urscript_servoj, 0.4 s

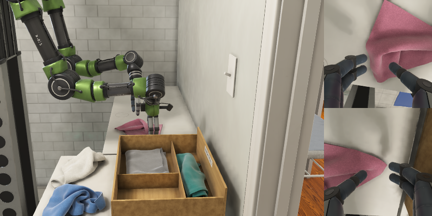R joints 7 15 82 41 -105 83, 544 -207 54, 0 3 -100, 14 -99 -3, 39, tips 0 -29 146, 12 28 147, -12 28 147. L joints -21 5 99 36 -82 121, 482 -4 85, 1 -4 -100, 15 -99 4, 39, tips 0 29 145, 12 -28 147, -12 -28 147. Torso joints 706. Base. Camera 494 -1484 602, 7 94 -32, 100 -7 1
servoj([0.1305, 0.2568, 1.4302, 0.7235, -1.8322, 1.4457]) # right
rq_move(176) # right
set_thumb([0.000, -0.029, 0.146]) # right
set_index([0.012, 0.028, 0.147]) # right
set_middle([-0.012, 0.028, 0.147]) # right
servoj([-0.3623, 0.0939, 1.7298, 0.6296, -1.4337, 2.1204]) # left
rq_move(176) # left
set_thumb([0.000, 0.029, 0.145]) # left
set_index([0.012, -0.028, 0.147]) # left
set_middle([-0.012, -0.028, 0.147]) # left
set_torso([0.706])
set_base([0.000, 0.000, 0.0000])

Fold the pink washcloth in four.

servoj([0.1320, 0.2661, 1.4250, 0.7212, -1.8618, 1.4185]) # right
set_index([0.012, 0.027, 0.147]) # right
set_middle([-0.012, 0.027, 0.147]) # right
servoj([-0.3011, 0.2768, 1.4797, 0.7248, -1.6037, 1.8079]) # left
rq_move(175) # left
set_index([0.012, -0.027, 0.147]) # left
set_base([0.000, 0.000, 0.0002])
